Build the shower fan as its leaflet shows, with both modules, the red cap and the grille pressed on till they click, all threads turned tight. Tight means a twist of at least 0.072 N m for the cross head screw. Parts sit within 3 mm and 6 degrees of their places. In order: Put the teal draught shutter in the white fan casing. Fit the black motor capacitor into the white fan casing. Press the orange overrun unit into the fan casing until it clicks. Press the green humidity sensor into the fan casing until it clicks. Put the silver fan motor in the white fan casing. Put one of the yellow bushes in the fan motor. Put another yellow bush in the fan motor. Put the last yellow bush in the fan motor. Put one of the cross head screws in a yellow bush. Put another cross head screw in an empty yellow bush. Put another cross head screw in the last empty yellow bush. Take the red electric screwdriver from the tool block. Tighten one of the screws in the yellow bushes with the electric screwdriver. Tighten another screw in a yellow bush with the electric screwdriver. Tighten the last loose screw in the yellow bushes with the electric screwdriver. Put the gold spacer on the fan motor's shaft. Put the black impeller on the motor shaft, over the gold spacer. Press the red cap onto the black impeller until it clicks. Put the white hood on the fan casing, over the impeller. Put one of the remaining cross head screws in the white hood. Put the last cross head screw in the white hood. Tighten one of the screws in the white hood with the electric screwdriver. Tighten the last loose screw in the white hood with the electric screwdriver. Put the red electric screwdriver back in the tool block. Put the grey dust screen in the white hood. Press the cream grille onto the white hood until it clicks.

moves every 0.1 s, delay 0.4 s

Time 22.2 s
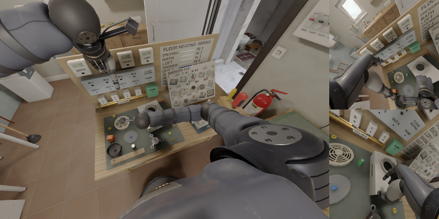C552 R470653339501600502496498600021t515521624i515572626m506543574r490540566l478539559e552604327 L452565338500600500545500411096t515512623i521394624m504394625r487393622l472396602e396531273 E473553

R479504459499484500500
R483503468500487500500
R489502478500492500500
R495501489499496500500
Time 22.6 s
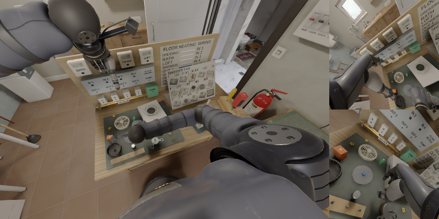C552 R459655321500600501470500595021t515521624i515572626m506543574r490540566l478539559e545607325 L452565338500600500545500411096t515512623i521394624m504394625r487393622l472396602e396531273 E473553

R499501496
hold
R500500500
hold
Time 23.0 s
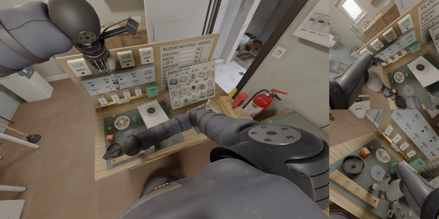C552 R453656309500600500454500589021t515521624i515572626m506543574r490540566l478539559e538609322 L452565338500600500545500411096t515512623i521394624m504394625r487393622l472396602e396531273 E473553

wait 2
R498504500
R497510500
R498516499
R499519500
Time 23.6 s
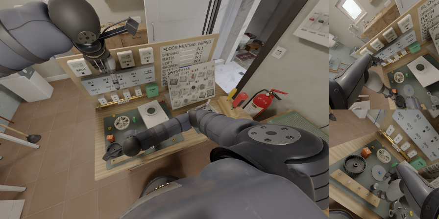C552 R453656309500600500454500589021t515521624i515572626m506543574r490540566l478539559e538609322 L452565338500600500545500411096t515512623i521394624m504394625r487393622l472396602e396531273 E473553

R500517500e501503498
R501512500e501501499
R500506500
R500502500
